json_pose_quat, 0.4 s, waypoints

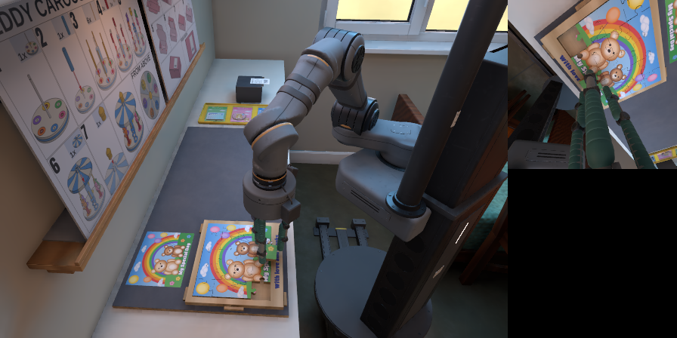R 59 485 51, 0 -1 -100, 44 90 -1, 46. Base. Camera -301 779 633, 64 -46 -61, -58 -82 1
{"arm": {"position": [0.059, 0.485, 0.051], "rotation": [0.000, 0.225, 0.974, -0.005], "gripper": 0.046}, "base": [0.000, 0.000, 0.000]}

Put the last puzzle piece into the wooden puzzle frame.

{"arm": {"position": [0.006, 0.541, 0.049], "rotation": [-0.002, 0.189, 0.982, -0.002], "gripper": 0.036}}
